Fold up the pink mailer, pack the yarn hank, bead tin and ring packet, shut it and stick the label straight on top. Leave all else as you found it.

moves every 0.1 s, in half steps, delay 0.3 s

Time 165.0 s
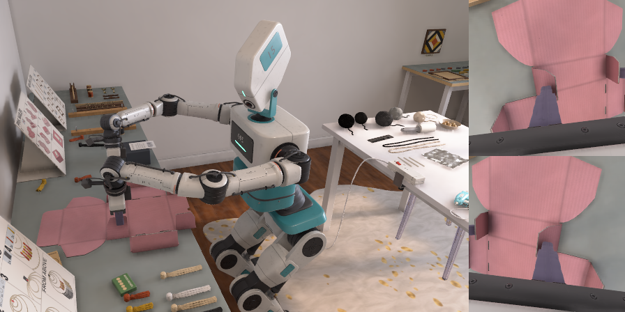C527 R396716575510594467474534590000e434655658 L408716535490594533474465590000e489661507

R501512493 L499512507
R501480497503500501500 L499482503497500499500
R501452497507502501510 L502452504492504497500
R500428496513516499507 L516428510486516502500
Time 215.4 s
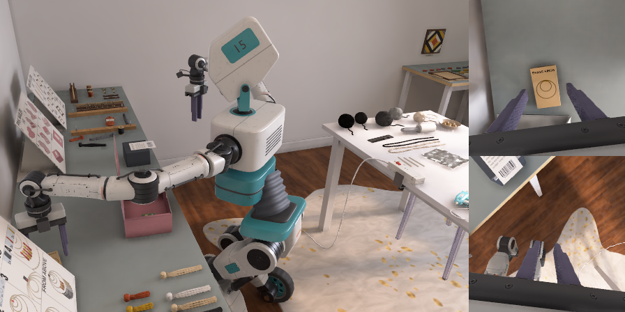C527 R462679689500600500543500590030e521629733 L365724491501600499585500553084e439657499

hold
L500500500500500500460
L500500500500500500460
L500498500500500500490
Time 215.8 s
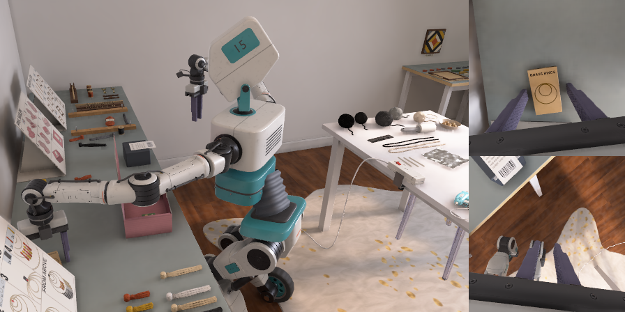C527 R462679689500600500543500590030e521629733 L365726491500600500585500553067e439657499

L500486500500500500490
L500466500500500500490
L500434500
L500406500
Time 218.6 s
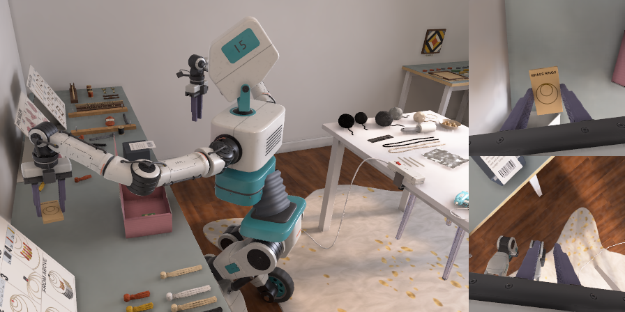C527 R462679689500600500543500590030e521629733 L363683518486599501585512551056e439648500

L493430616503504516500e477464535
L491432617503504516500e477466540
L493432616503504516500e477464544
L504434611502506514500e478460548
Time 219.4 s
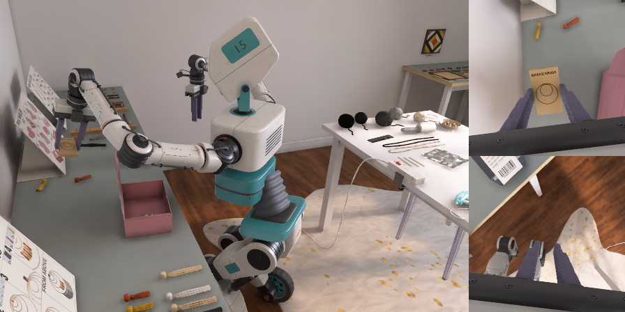C527 R462679689500600500543500590030e521629733 L363654566465594505584529546056e430632517

L582462581499516494500e510452531
L594472573498518490500e524444522
L603482564498520486500e526448517
L600498548498518486500e519468509
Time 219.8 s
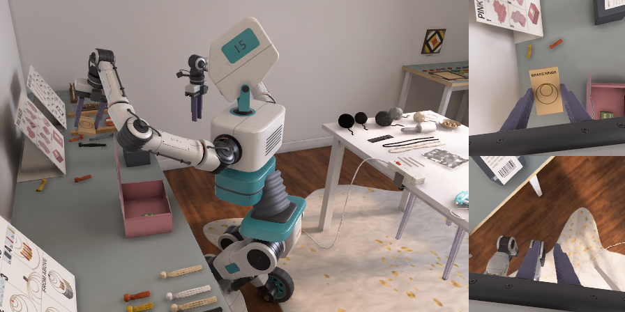C527 R462679689500600500543500590030e521629733 L380644587467594509589528535056e430623525

L591516530498514486500e519480498
L580538511497510484500e513494485
L568556495497506484500e503514474
L557578475497502484500e498534459
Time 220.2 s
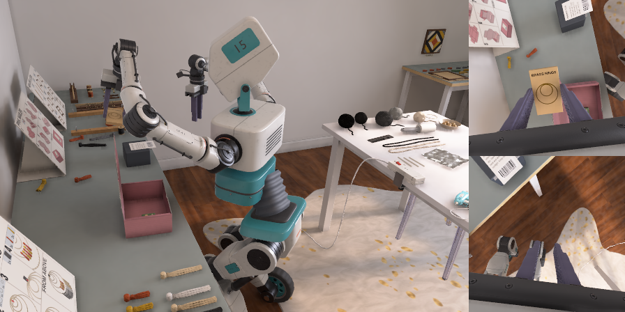C527 R462680689500600500543500590030e521629733 L401645597477597509595520523056e436614527

L548596460495498485500e498546448
L541608450496496486500e501556442
L537614443496494486500e506562442
L535616442494494487500e509566445
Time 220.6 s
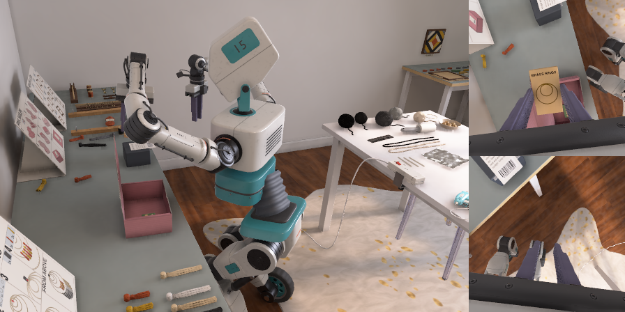C527 R462679689500600500543500590030e521629733 L412660592486599507597512522056e436621518

L535616444494494487500e512568450
L530612451495494489500e515564456
L523608460496496491500
L514604478497498495500
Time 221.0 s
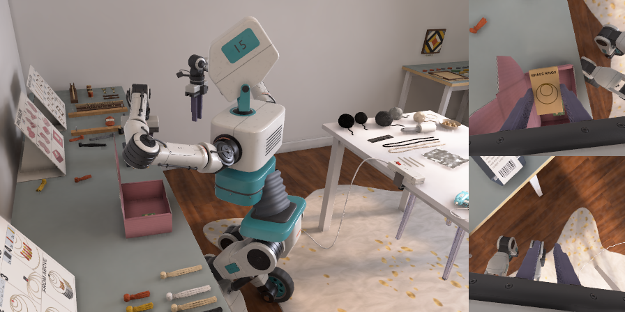C527 R462679689500600500543500590030e521629733 L421690577496600502596503527056e438635505

L505598491
L501594497
L500588500500500500500
L500564500
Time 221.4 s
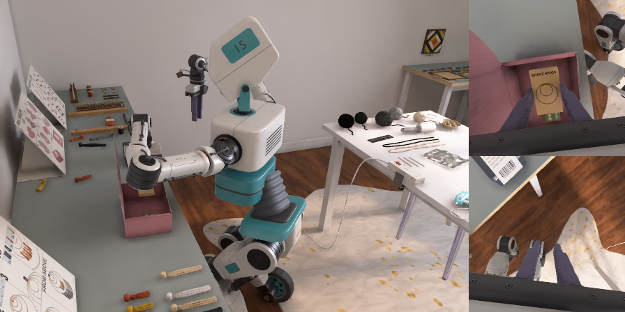C527 R462679689500600500543500590030e521629733 L423710573500600500596500528056e440646500

L500538500501500502514
L500516500
L500504500
hold
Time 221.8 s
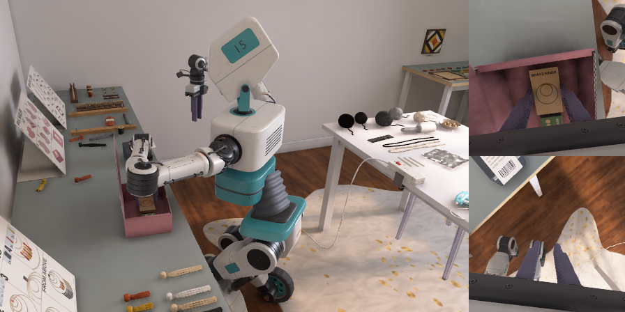C527 R462679689500600500543500590030e521629733 L424725573500600500596500528056e439651500

hold
hold
hold
hold
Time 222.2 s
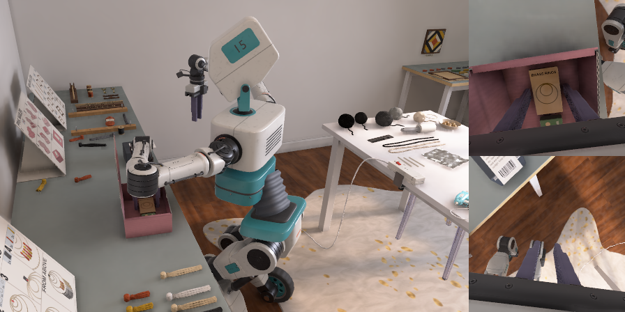C527 R462679689500600500543500590030e521629733 L424726573500600500596500528070e439651500

L500448500
L499398503
L498382505500498500500e500462509
L496384511500496500503e495450518
L491386524500492500500
L489390538503488501506
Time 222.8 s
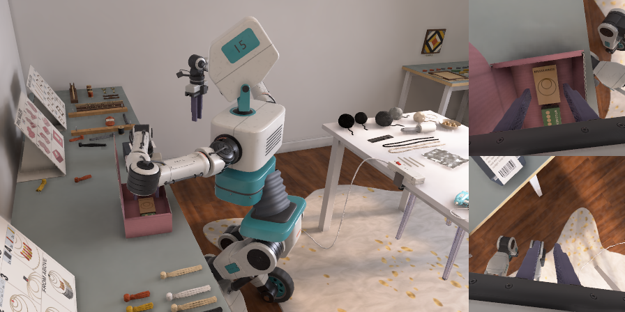C527 R462679689500600500543500590030e521629733 L423708574499600501596500529070e440646500

L485392549504486503500
L483396552504484505500e486432555
L479406559504482505500e490432558
L472418564504480503503e487440566
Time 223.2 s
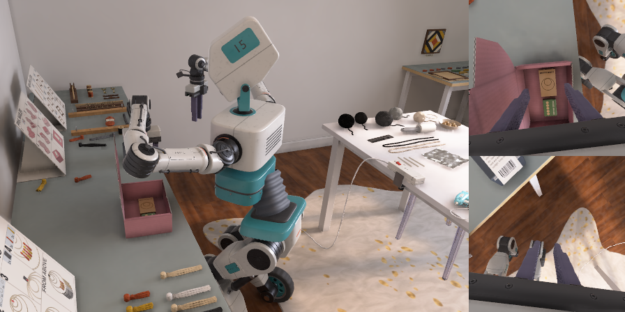C527 R462679689500600500543500590030e521629733 L420680583497600503592501538076e436634508

L465438572504476503500e485448571
L460454579504474503500e486454577
L452470586504472500500e484464583
L446486592504468500500e483474590
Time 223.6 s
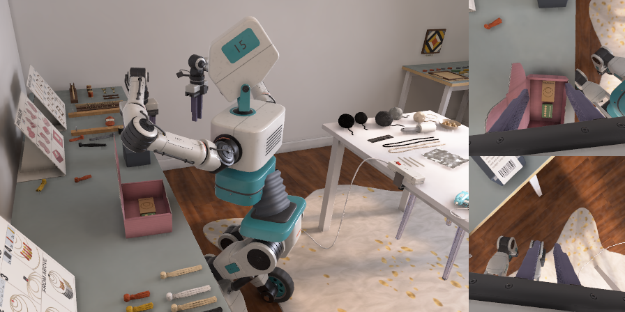C527 R462679689500600500543500590030e521629733 L415665595495600504586502551079e434620522

L439500595503466501500e482482599
L441508592503468501500e485492595
L463508557503480501500
L487504519
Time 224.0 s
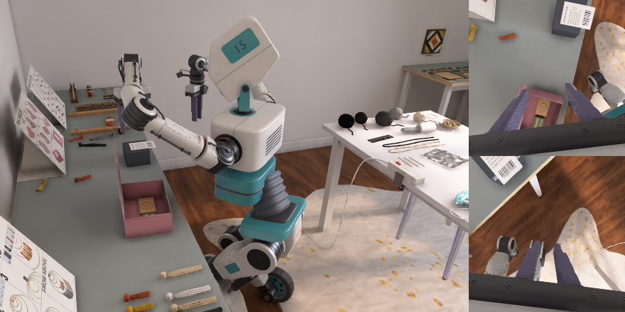C527 R462679689500600500543500590030e521629733 L404661616495600505571501570079e430614543

hold
hold
L500500500501500502500 B500500499
B500500491
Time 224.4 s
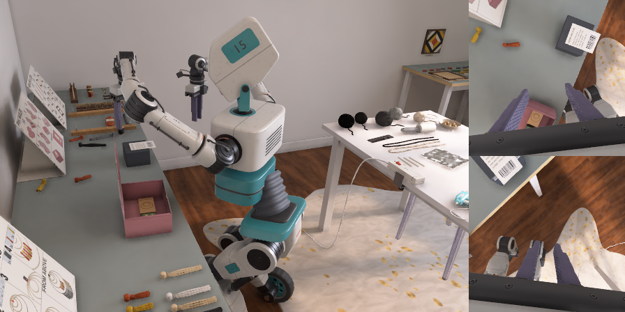C527 R462679689500600500543500590030e521629733 L399662623494600505565500576079e429614551

B500500476
R501500502 B500500459
L502500504 B500500446
R503500501 B500500439
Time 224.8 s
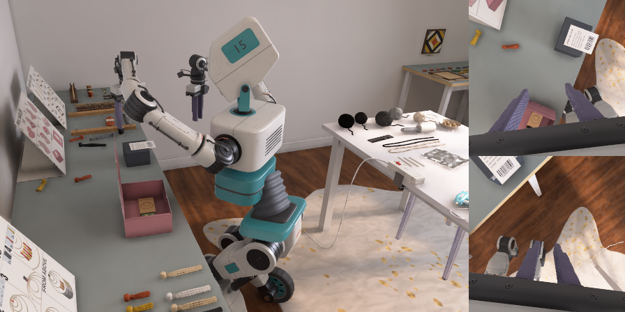C527 R465679691500600500546500589030e525629733 L400662627493600506567500574079e427614554

B500500436
B500500439
B500500447
B500500459
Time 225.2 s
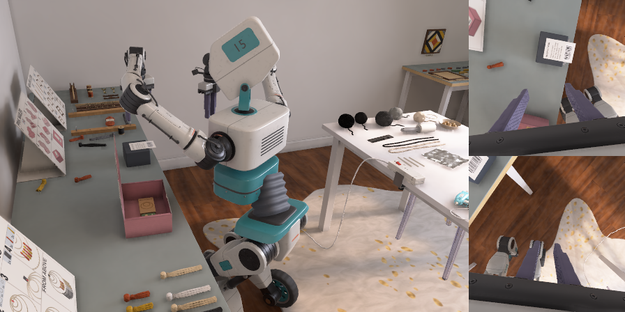C527 R482679701500600500561500579030e549629732 L406662651495600507580500560079e420614574

L497500499 B500500474
R498500501 B501500489
R497500499 L498500496 B506500494
B516500489
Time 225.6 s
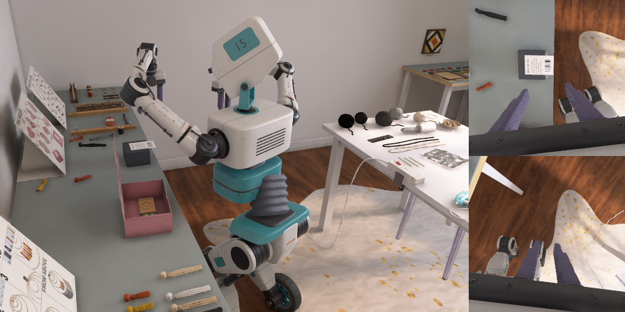C527 R495679707499600500571501570030e565629728 L413662666495600507587500549079e416614589

B527499479
L498502505 B536499471
L500502504 B545499464
R501500502 B552498458
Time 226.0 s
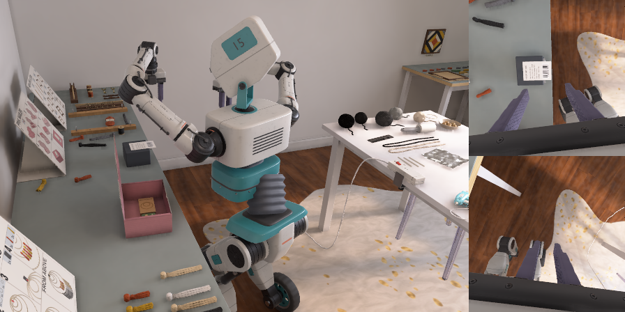C527 R494679714500600500575500566030e565629731 L410662678496600508589500545079e411614597

B558497453
B562497450
L501500502 B564497448
B565497447
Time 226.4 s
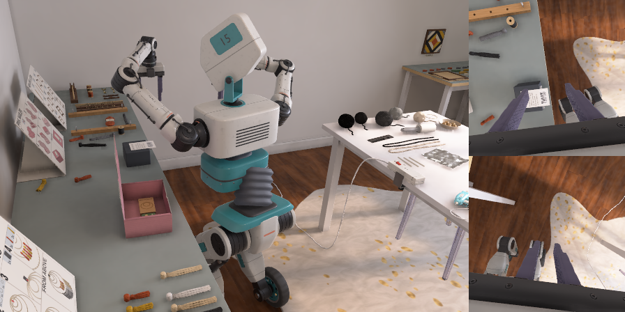C527 R493679733500600500582500557030e566629743 L406662707497600508594500534079e396614630

B564497448
B561497450
B557497453
B551498458
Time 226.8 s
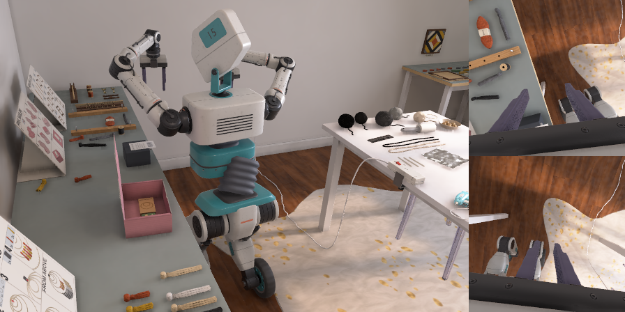C527 R496679760500600500590500543030e570629757 L405662748498600508598500519079e384614673

B544498464
B536499471
B527500479
B516500487
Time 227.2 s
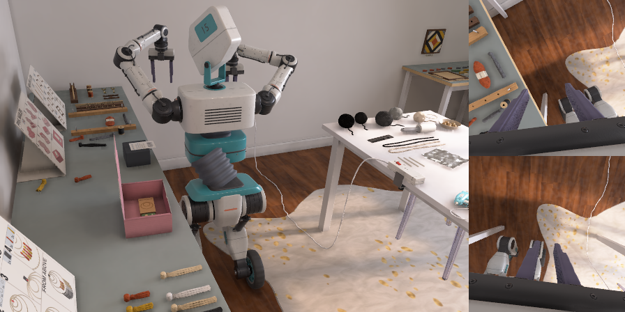C527 R502680781500600500595500531030e574629768 L410662781499600508600500505079e379614710

R496498497 L498498496 B506500494
R499498498
hold
hold
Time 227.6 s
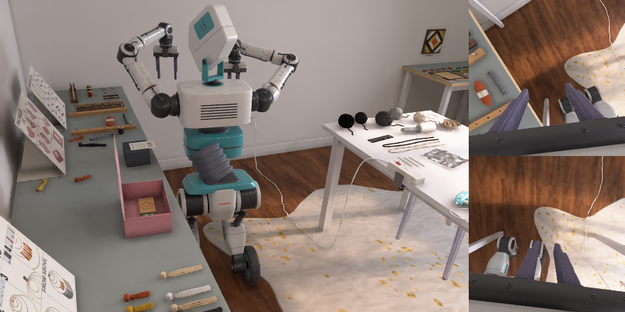C527 R504680788500600500596500526030e576629772 L413662792500600508600500501079e378614723

R500502500
hold
hold
L448526493498494501500
L396550485497490499500
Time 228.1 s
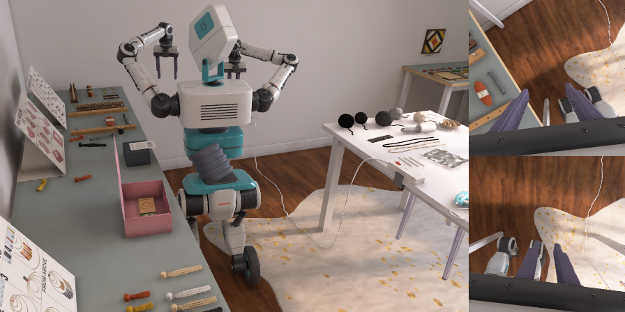C527 R504679787500600500596500527030e576629772 L413662792500600509600500501079e378614722

L378562480496488497500e437540459
L381560481496488500500e448536460
L383558482496490500500e455538466
L381558481496488500500e461538468
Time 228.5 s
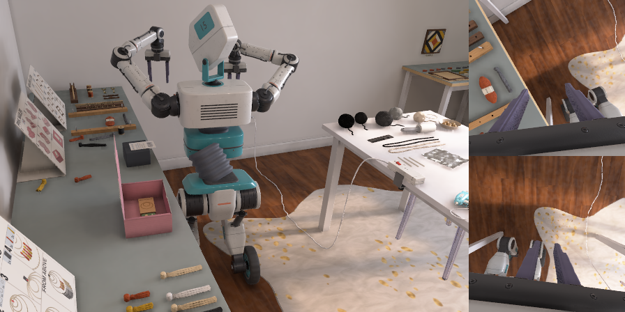C527 R504680787500600500596500527030e576629772 L394671789500600507600499507079e368620716

L381558481496488500500e467538471
L381558483496488502500e472536478
L381558483496488502500e477534484
L381558483498488501500e482532491
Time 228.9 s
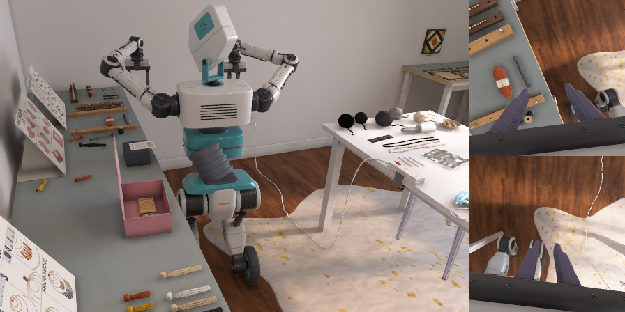C527 R504679787500600500596500527030e576629772 L365686785500600503599499517079e359629709

L381558483498488501500e488530497
L389554484496490502500
L431532490498494501500
L479510499
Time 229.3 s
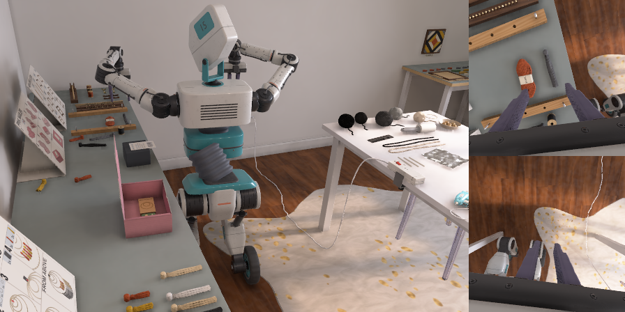C527 R504680787500600500596500526030e576629772 L341697782501600501597499525079e354636707

hold
hold
hold
hold
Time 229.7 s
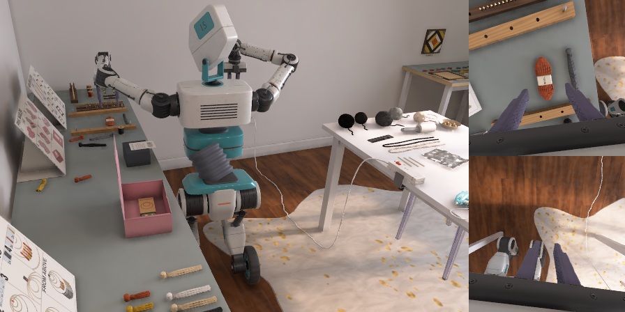C527 R504679787500600500596500527030e576629772 L333702780501600500596499528079e354639708

hold
L503498501
hold
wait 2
L496552502
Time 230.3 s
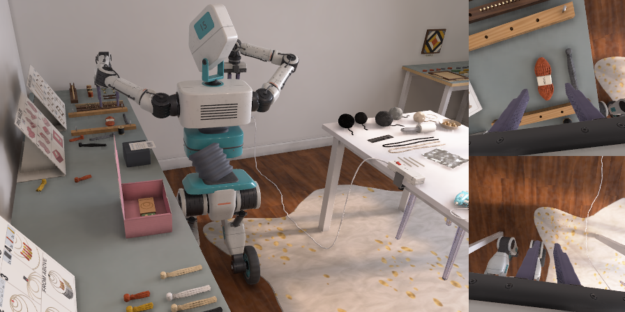C527 R504680787500600500596500527030e576629772 L333701780500600500596500528079e354639708

L492600502
L491604500
L496582500e496522502
L500556500e498514505
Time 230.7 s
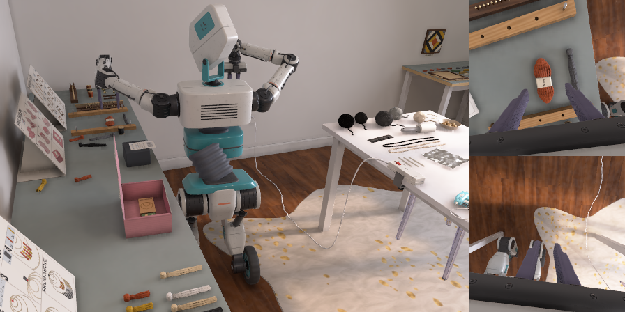C527 R504680787500600500596500527030e576629772 L332712781500600500596500528079e353643709

L501532502500500500460
L500514500500498500460
L500504500501500502460
L500500500501500502460
